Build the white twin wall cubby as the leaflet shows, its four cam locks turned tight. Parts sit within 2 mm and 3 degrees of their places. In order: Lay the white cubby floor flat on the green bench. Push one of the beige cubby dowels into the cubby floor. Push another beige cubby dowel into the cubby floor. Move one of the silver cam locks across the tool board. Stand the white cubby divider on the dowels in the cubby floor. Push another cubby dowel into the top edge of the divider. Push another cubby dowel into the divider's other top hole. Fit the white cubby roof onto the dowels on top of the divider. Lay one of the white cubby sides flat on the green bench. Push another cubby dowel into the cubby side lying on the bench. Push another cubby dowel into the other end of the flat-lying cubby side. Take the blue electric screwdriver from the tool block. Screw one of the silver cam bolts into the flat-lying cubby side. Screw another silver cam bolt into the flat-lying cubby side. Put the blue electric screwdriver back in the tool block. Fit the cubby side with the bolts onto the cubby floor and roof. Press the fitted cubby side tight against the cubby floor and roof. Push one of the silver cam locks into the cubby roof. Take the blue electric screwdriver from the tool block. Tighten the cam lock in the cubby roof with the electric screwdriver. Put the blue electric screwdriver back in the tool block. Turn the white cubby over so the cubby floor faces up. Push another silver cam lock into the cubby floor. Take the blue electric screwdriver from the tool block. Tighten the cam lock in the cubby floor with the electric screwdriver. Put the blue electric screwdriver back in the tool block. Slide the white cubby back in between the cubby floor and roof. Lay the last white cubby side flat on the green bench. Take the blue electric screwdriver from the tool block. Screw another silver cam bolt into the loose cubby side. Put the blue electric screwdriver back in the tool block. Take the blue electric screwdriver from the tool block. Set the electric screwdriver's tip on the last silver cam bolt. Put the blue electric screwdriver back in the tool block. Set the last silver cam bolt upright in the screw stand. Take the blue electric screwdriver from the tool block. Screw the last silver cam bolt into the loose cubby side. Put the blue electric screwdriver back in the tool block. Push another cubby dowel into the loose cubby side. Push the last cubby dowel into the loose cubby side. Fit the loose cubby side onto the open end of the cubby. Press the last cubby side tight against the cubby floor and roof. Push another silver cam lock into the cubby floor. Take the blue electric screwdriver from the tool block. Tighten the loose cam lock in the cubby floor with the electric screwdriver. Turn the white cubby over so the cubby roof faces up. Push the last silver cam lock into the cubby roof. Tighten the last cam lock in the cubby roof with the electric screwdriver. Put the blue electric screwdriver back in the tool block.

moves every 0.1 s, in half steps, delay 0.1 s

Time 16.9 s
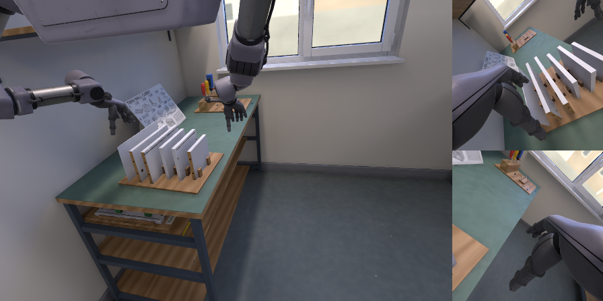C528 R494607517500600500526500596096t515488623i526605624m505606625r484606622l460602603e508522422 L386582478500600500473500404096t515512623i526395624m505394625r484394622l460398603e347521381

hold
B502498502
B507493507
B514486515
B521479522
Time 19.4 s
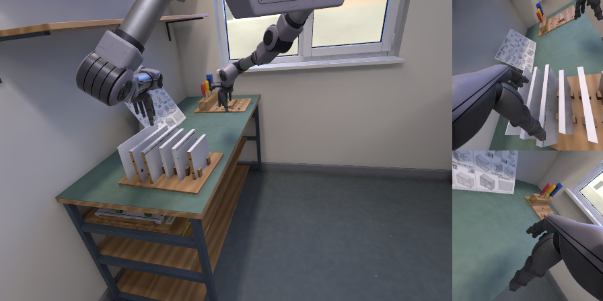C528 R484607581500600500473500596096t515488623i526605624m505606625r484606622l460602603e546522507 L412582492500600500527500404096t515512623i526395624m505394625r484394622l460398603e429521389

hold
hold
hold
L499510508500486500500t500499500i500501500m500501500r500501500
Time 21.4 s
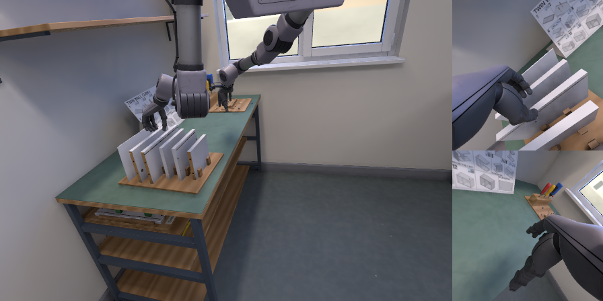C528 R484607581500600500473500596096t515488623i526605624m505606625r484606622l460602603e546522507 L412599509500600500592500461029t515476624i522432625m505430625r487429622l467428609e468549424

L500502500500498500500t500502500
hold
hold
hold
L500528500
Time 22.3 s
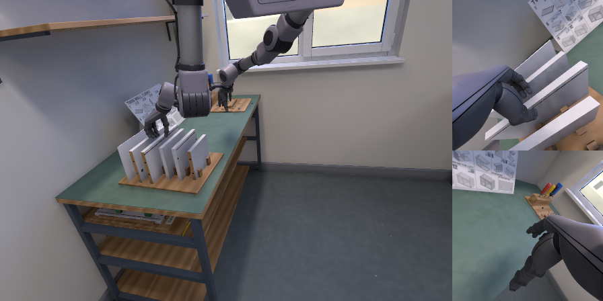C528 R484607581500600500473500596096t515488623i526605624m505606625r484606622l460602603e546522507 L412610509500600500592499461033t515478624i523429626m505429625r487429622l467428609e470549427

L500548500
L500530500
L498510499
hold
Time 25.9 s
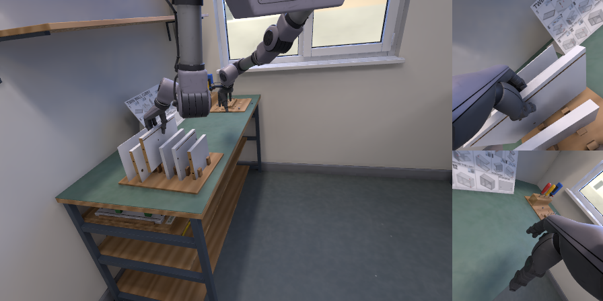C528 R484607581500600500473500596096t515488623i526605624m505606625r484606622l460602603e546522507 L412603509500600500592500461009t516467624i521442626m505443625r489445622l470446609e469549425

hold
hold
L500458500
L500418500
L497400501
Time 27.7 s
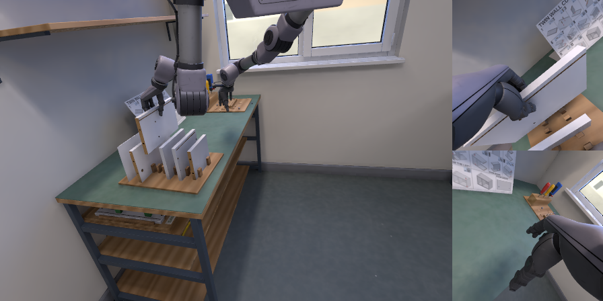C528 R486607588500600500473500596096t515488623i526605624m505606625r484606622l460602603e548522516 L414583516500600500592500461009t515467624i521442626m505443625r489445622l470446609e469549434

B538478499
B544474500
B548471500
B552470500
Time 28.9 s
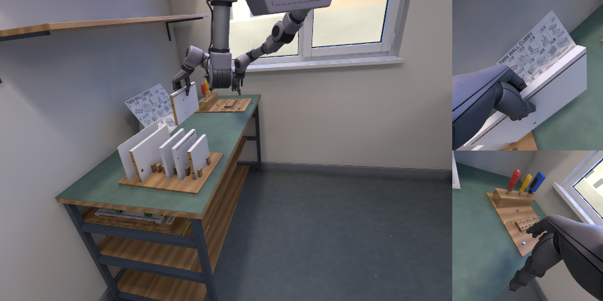C528 R507607665500600500473500596096t515488623i526605624m505606625r484606622l460602603e569522594 L435583593500600500592500461009t515467624i521442626m505443625r489445622l470446609e489549512

B557466500
L500498500t504462481i498525488r501507497 B553469500
B550471500
B545473500
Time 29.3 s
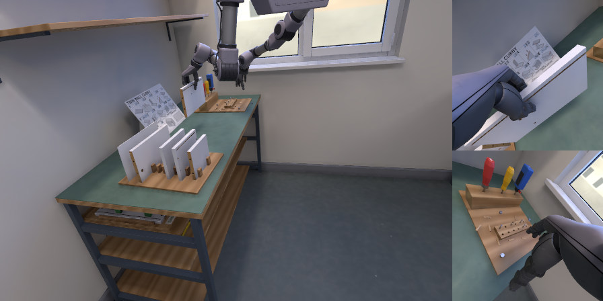C528 R514607692500600500473500596096t515488623i526605624m505606625r484606622l460602603e576522621 L442583620500600500592500461009t515467624i521442626m505443625r489445622l470446609e496549539

B541476499
B535479499
B529483500
B523487500
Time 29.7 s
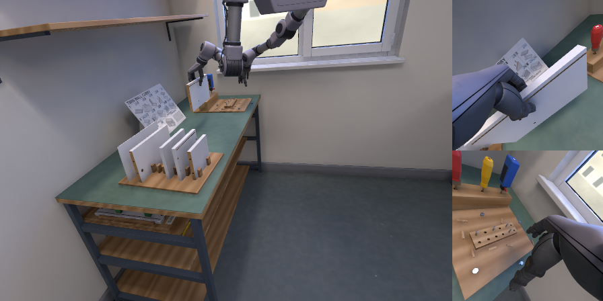C528 R520607711500600500473500596096t515488623i526605624m505606625r484606622l460602603e581522638 L447583639500600500592500461009t515467624i521442626m505443625r489445622l470446609e501549556

B516491500
B509494500
hold
hold
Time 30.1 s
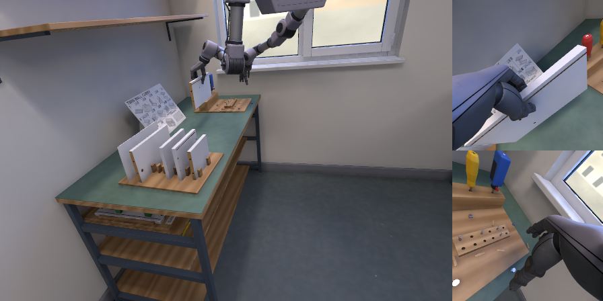C528 R522607718500600500473500596096t515488623i526605624m505606625r484606622l460602603e583522643 L449583646500600500592500461009t515467624i521442626m505443625r489445622l470446609e503549562

hold
hold
hold
hold
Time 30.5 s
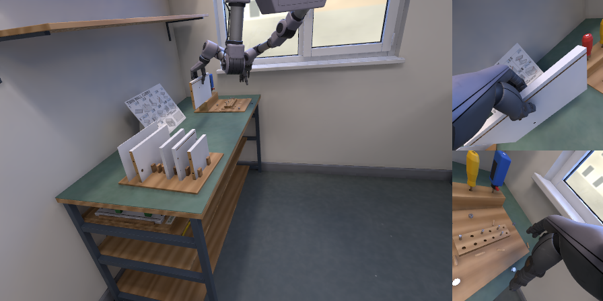C528 R521607717500600500473500596096t515488623i526605624m505606625r484606622l460602603e582522643 L449583646500600500592500461009t515467624i521442626m505443625r489445622l470446609e503549561

L504508491492512494500
L508520482484524491500
L509524478480528490500
L511522479480530490500
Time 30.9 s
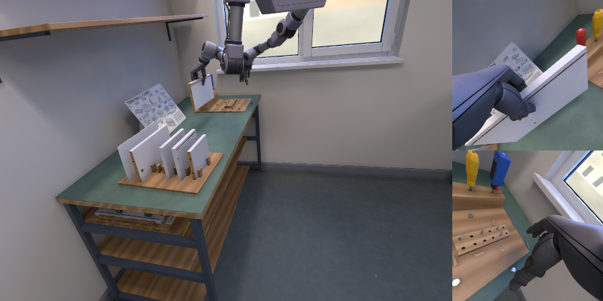C528 R521607717500600500473500596096t515488623i526605624m505606625r484606622l460602603e582522643 L450587643504600492587493451009t515467624i521442626m505443625r489445622l470445609e500548559

L510522480481530488500
L509524478481528488500
L509526478480528490500
L511526479480530490500
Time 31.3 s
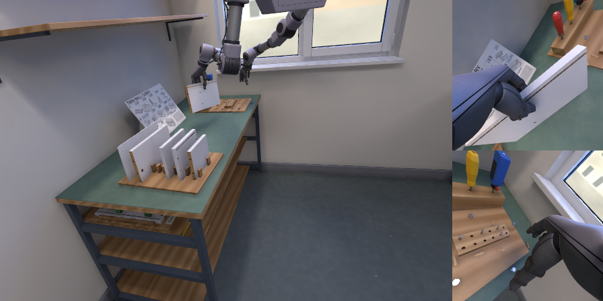C528 R521607717500600500473500596096t515488623i526605624m505606625r484606622l460602603e582522643 L453592637509597477573478436009t515467624i521442626m505443625r489445622l470446609e497547558

L513524479481530488500
L511524479481528488500
L510524480480528490500
L510524480480528490500
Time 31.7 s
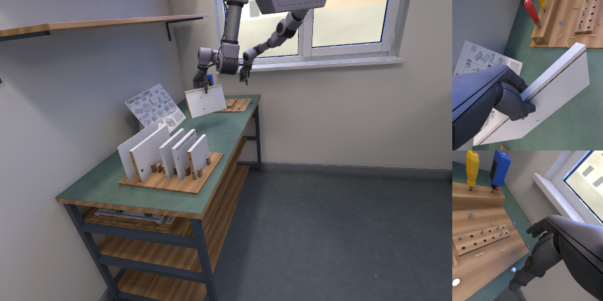C528 R521607717500600500473500596096t515488623i526605624m505606625r484606622l460602603e582522643 L456598632510592461555462426009t514467624i521442626m505443625r488444622l470446609e495547558

L513524479481528488500
L513526479481530488500
L513526479480528490500
L513526479480528490500
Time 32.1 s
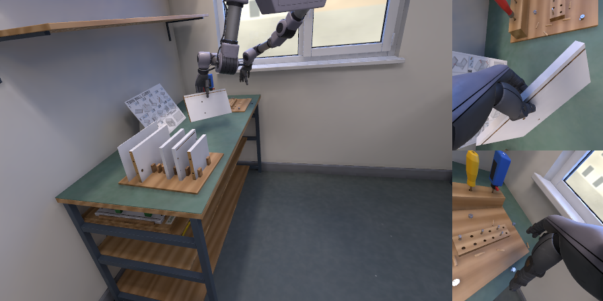C528 R521607717500600500473500596096t515488623i526605624m505606625r484606622l460602603e582522643 L458604627507585447535448422009t514467624i521442626m505443625r489445622l470446609e495547560

L514526477481530488500
L512526477481530488500
L513526479480528490500
L513526479480528490500
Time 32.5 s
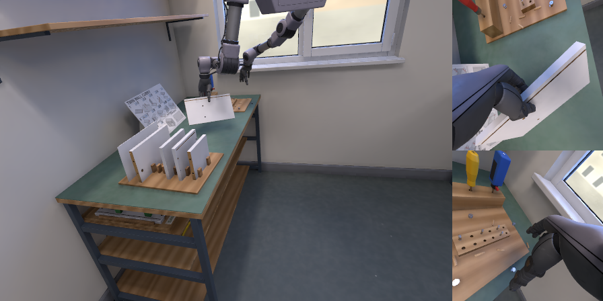C528 R521607717500600500473500596096t515488623i526605624m505606625r484606622l460602603e582522643 L461610621501576435513436425010t514467624i521442626m505443625r489445622l470446609e497548563

L515526478479530489500
L514524477480528490500t506462482i498526487m500509496r500508496
L514526477480528490500
L514528477480528490500
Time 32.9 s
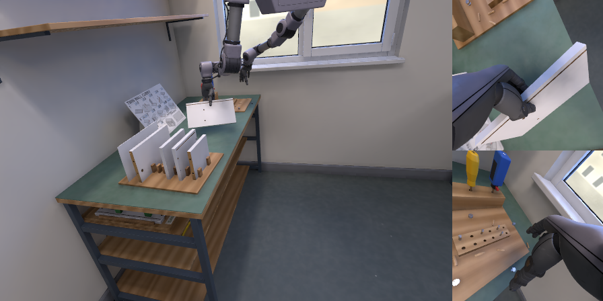C528 R521607717500600500473500596096t515488623i526605624m505606625r484606622l460602603e582522643 L464615616492567426492425434010t515467624i521442626m505443625r489445622l470446609e500548568

L512524481482526491500
L511518483484522491500t506461481m500508497r500505497
L508512486487516495500
L503506493493510497500
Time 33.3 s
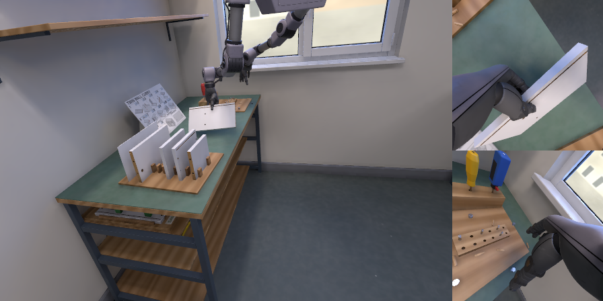C528 R522607717500600500473500596096t515488623i526605624m505606625r484606622l460602603e582522643 L466620612482558421476419446010t515468625i521442626m505443625r489446621l470446609e503549572

L501502498
Lr500504498
hold
hold
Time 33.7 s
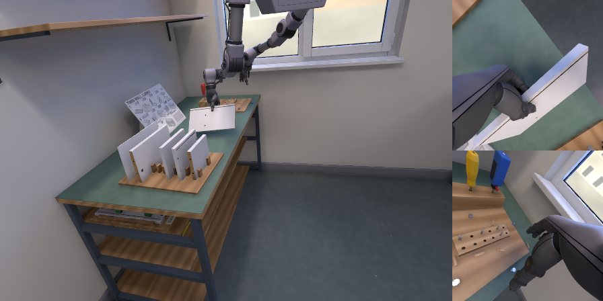C528 R521607717500600500473500596096t515488623i526605624m505606625r484606622l460602603e582522643 L467621611481557420473419449010t515468625i521442626m505443625r489445621l470446609e503549572

hold
hold
L500498500497500501500
hold
hold
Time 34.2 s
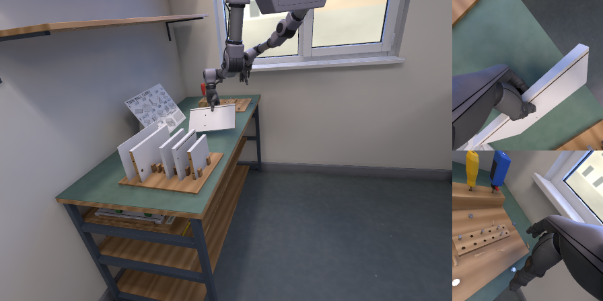C528 R521607717500600500473500596096t515488623i526605624m505606625r484606622l460602603e582522643 L467621611480556420473418449010t515468625i521442626m505443625r489445621l470446609e503549572

L497496501
hold
hold
L501514503496502505500
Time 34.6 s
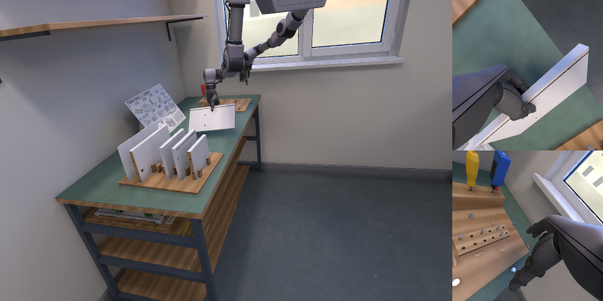C528 R521607717500600500473500596096t515488623i526605624m505606625r484606622l460602603e582522643 L466621611480556420473418449010t515468625i521442626m505443625r489445621l470446609e503549572

L503530503492504510500r500503499
L505538504489506511500
L503536503492506510500
L501536503492506510500
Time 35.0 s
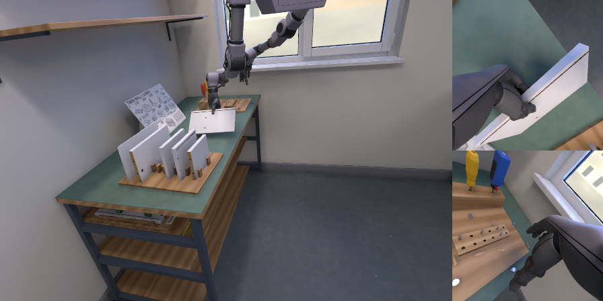C528 R522607717500600500473500596096t515488623i526605624m505606625r484606622l460602603e582522643 L467628611474550417477414455010t515468625i521442626m505443625r488445621l470446609e505548579

L501536503494506508500t504470488i498520491m500506497r500503499
L502524505500504504500t501489497i499507498m500502499r500501500
L500512506506500500500t500501500i500499500m500499500r500499500
L498506506509498499500l500499500
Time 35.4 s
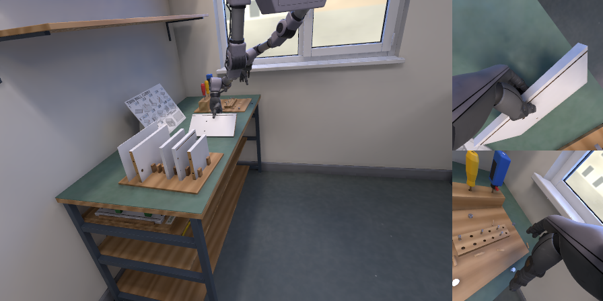C528 R521607717500600500473500596096t515488623i526605624m505606625r484606622l460602603e582522643 L467634612471549418479413455012t515469625i521441626m505442625r488444622l470446609e506547583

L498506504512498498500t500501500m500499500r500499500l500498500
L499506502512498498500t500501500i500500499r500499500
L499506502512496498500t500503499i500498499m500498499r500497499l499497500
L498506504512496496500t500505499i501494499m500494499r499494499l498491500
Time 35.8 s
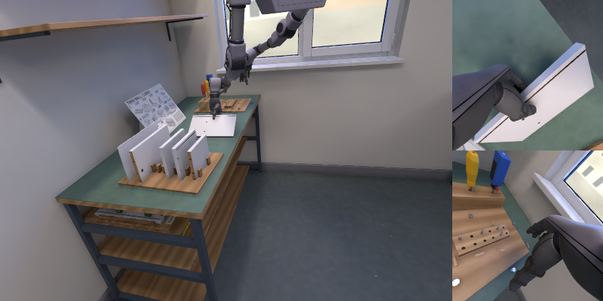C528 R521607717500600500473500596096t515488623i526605624m505606625r484606622l460602603e582522643 L467636613473556422479417448015t515470625i522439626m505440626r488441622l470442609e506548580

L500506504514498497500t500506499i501490499m500489499r499490499l498491500
L499508502514498497500t500507500i501487499m500486499r499491500l497486500
L499508502514496497500t500508500i501487499m500486499r499485499l498489500
L499508502514496497500t500510500i501490500m500490500r498482499l497485499
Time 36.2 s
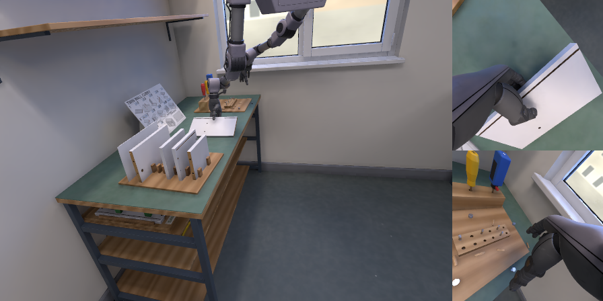C528 R521607717500600500473500596096t515488623i526605624m505606625r484606622l460602603e582522643 L467638614476564427478423440037t515478624i523426625m505426624r487428621l466426609e505549575

L500508500515498495500t500511500i501492501m500492501r498481498l496483498
L500508500517498496500t500511500i501492501m500492501r499490501l497485498
L501508498517496496500t500509501i501493501m500493501l498491499
L501508498517496496500t500505500i500495500r500501502l500501501
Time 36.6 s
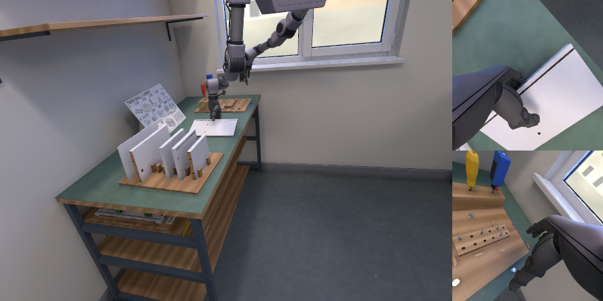C528 R521607717500600500473500596096t515488623i526605624m505606625r484606622l460602603e582522643 L467640614480573435477432431061t515491624i524413625m505415625r485411621l462408607e504549570

L497508497517498496500l501504502
L498508495517498496500i500501500l501505502
L500508496515498495500r500501500
L500510496518498494500i500503500
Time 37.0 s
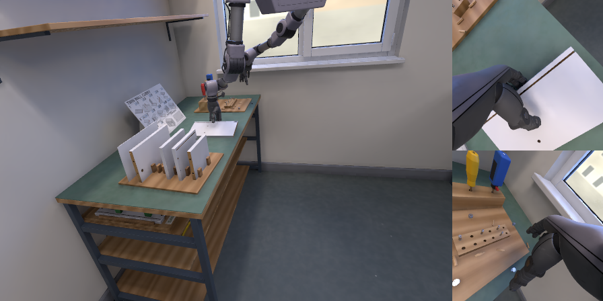C528 R521607717500600500473500596096t515488623i526605624m505606625r484606622l460602603e582522643 L467642614483580443477441423065t515493624i524410625m505413626r486412622l463412609e503549564

L498510495518496494500i500503500r500502500
L497510492518496494500i500504500
L500508496515498495500
L500504504510498498500i500503500
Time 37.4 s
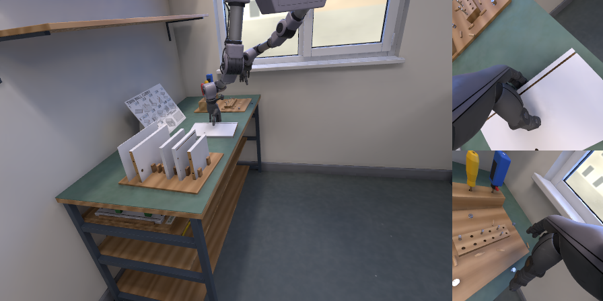C528 R521607717500600500473500596096t515488623i526605624m505606625r484606622l460602603e582522643 L467645613487587453477451416064t515493624i524412625m505413626r486413622l463413609e501548558

L503502514i500503500
L505500519
L506498518r500501499
L506498518r500500499
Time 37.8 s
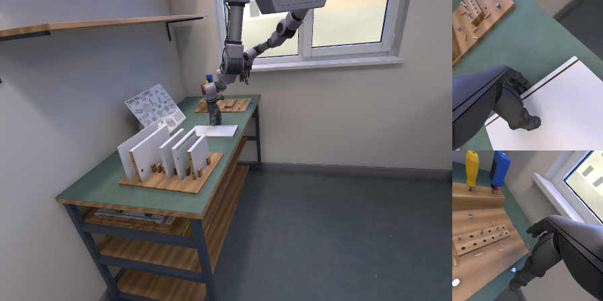C528 R521607717500600500473500596096t515488623i526605624m505606625r484606622l460602603e582522643 L468645616488588454477453415063t515493624i524415625m505413626r486414622l463413609e502548560

L505500519i500499500r500499500
L506500518i500498500
L507500516
L504500510
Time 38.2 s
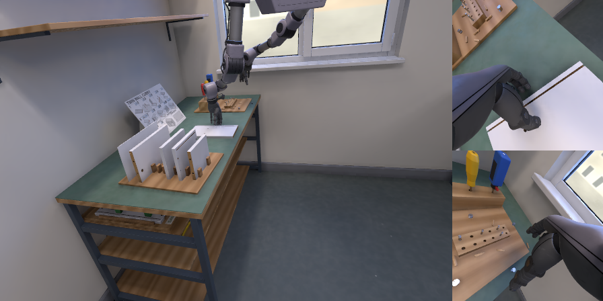C528 R521607717500600500473500596096t515488623i526605624m505606625r484606622l460602603e582522643 L469645620488588454477453415064t515493624i524414625m505413626r486413622l463413609e502549564

hold
hold
hold
hold
L499470502
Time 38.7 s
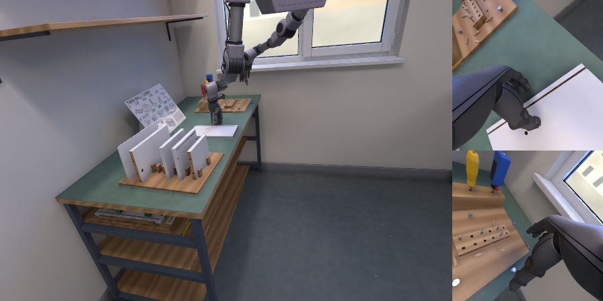C528 R521607717500600500473500596096t515488623i526605624m505606625r484606622l460602603e582522643 L469645621488588454477453415064t515493624i524413625m505413626r486413622l463413609e503549564

L500442504
L501430507
L504432506
L502436505
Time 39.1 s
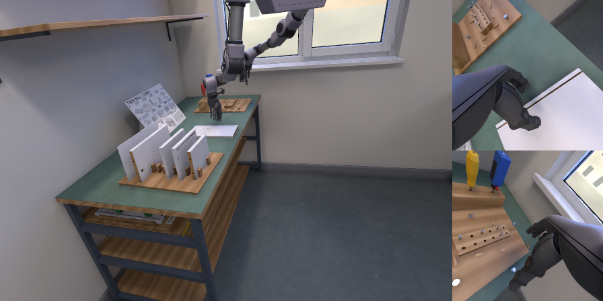C528 R521607717500600500473500596096t515488623i526605624m505606625r484606622l460602603e582522643 L469633622487588455477453415064t515493624i524413625m505413626r486413622l463413609e503548558

L500446504
L500462504
L501478503
L500490500
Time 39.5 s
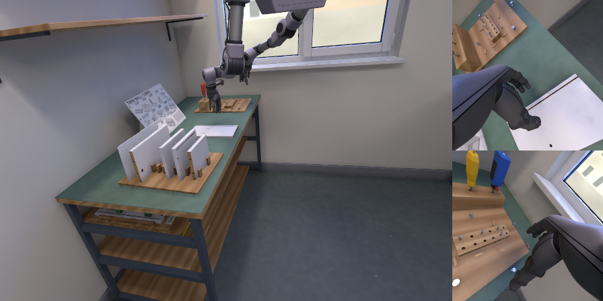C528 R521607717500600500473500596096t515488623i526605624m505606625r484606622l460602603e582522643 L470623622487588455477453415064t515493624i524413625m505413626r486413622l463413609e502548555

hold
L500500500
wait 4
Lt500503501i500497501m500505498r500501500
Lt500508501i501491501m500519490r501516496l502508501
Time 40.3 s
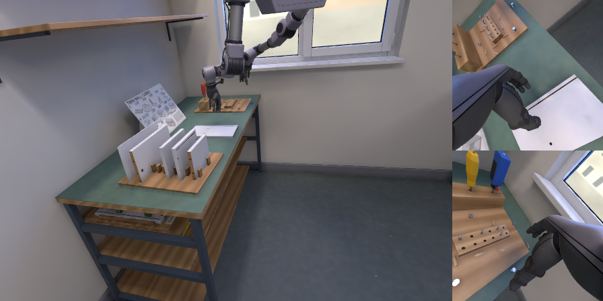C528 R521607717500600500473500596096t515488623i526605624m505606625r484606622l460602603e582522643 L470622622488588454477453415064t515493624i524413625m505413626r486413622l463413609e502548555

Lt500514500i501486500m500539470r503539479l506530496
Lt500516498i501486498m500537455r503543459l510549474
Lt501512498m500522461r502530454l508540453
Lr500511468l503518458
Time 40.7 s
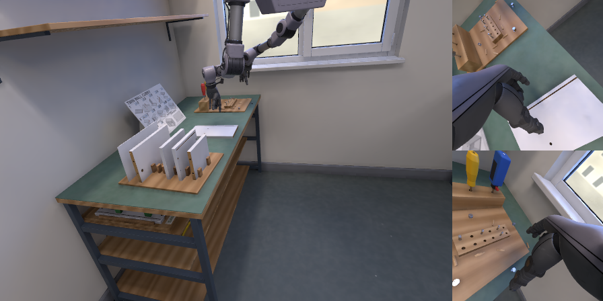C528 R521607717500600500473500596096t515488623i526605624m505606625r484606622l460602603e582522643 L470622622488588454477453415067t514508624i526398625m505454588r489456592l472455596e502548555

Lm500501492
Lr500500494l500500493
Lm500500499r500499496l500500496
R503502503502502501500
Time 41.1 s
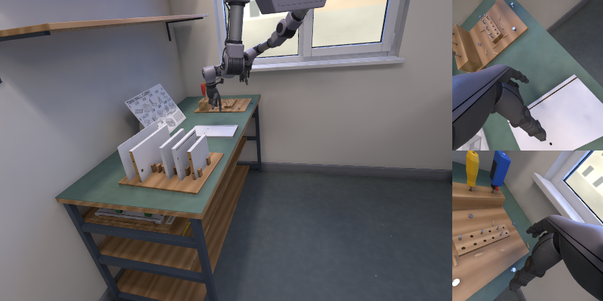C528 R521607717500600500473500596096t515488623i526605624m505606625r484606622l460602603e582522643 L470622622488588454477453415071t515513623i526395624m505457574r489461569l473463562e502548555

R509504510507504503500
R518508518515506506500
R527512524521508511500
R533512529529510514500
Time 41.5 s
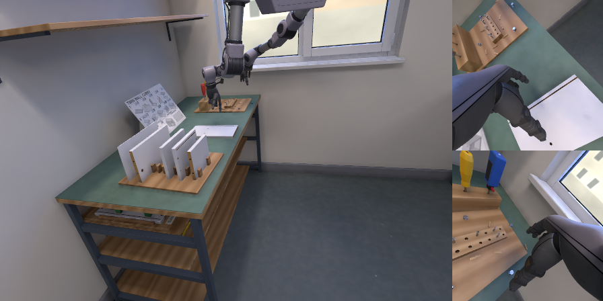C528 R524608721497600508477492597096t515488623i526605624m505606625r484606622l460602603e585526641 L470622622488588454477453415071t515513623i526395624m505456574r489460567l473462560e502548555

R540510529534510518500
R545510523538506524500
R547508511539498527500
R546506493537488531500
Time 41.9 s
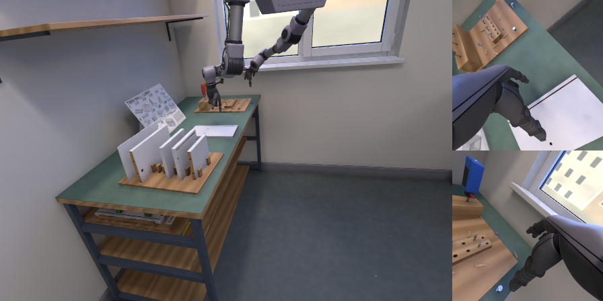C528 R532610727483593532485465593096t515488623i526605624m505606625r484606622l460602603e592534633 L470622623488588454477453415071t515513623i526395624m505456574r489460567l473462560e502548555

R545504471533480531500e550548436
R543508442526470532500e554548427
R539514412516458530500
R539524384503450525500
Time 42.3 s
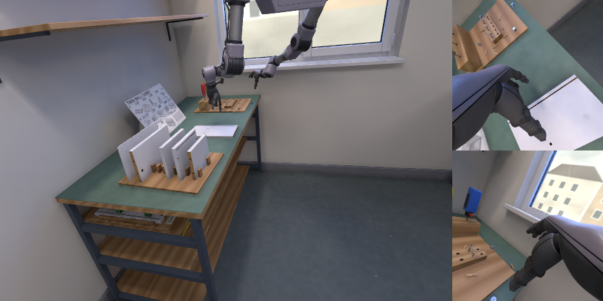C528 R540611719456578545481443580096t515488623i526605624m505606625r484606622l460602603e603544619 L470622622488588454477453415071t515513623i526395624m505456574r489460567l473462560e502548555

R546536357486444518500
R555546336471442512500
R569552323458442502500
R585552316449446492500
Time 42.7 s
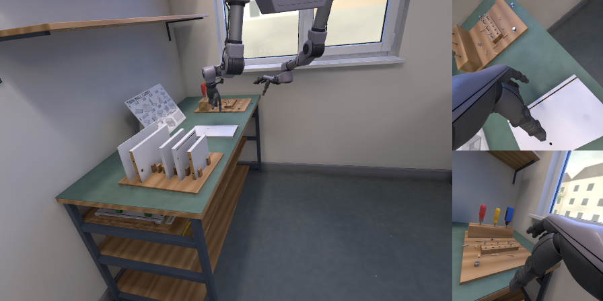C528 R550619686434575511455450574096t515488623i526605624m505606625r484606622l460602603e616549601 L470622622488588454477453415071t515513623i526395624m505456574r489460567l473462560e502548555

R596548319443452481500
R607540326440460473500
R611528342440468467500
R609516363445476464500
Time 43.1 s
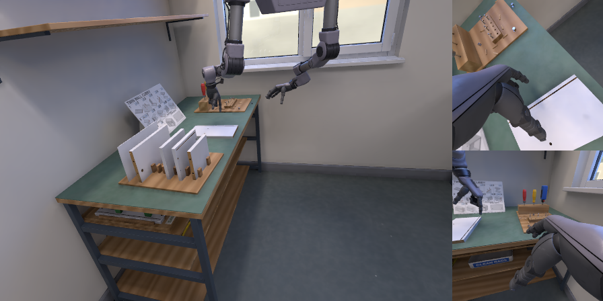C528 R573629646451577459427490568096t515488623i526605624m505606625r484606622l460602603e628549585 L470622622488588454477453415071t515513623i526395624m505456574r489460567l473462560e502548555

R602506384452482465500
R590500403457486467500
R574496425467490471500
R550494452479494478500
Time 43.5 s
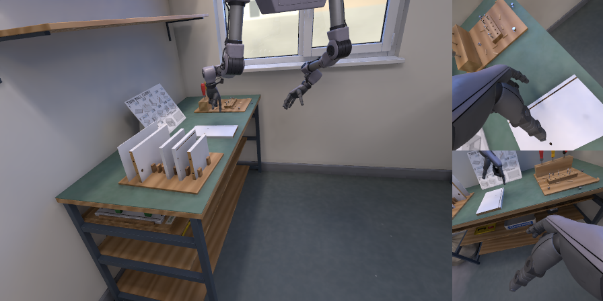C528 R595630621477567430422531555096t515488623i526605624m505606625r484606622l460602603e635547576 L470622622488588454477453415071t515513623i526395624m505456574r489460567l473462560e502548555

R529496473488496486500
R511498489493498495500
hold
R499500502500500500500
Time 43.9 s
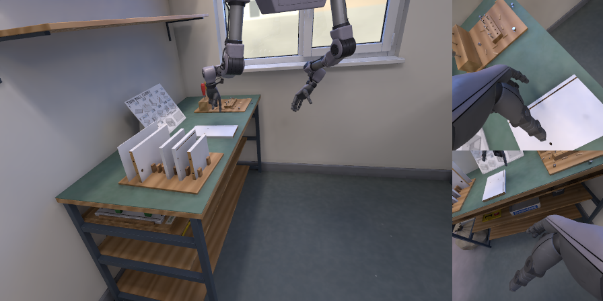C528 R601629616484563424424541551096t515488623i526605624m505606625r484606622l460602603e636546574 L470622622488588454477453415071t515513623i526395624m505456574r489460567l473462560e502548555

hold
L500498504t500499500i500506501
L501480533507500499500t500495501i499510501
L503458566514498497500t500492501i499512501
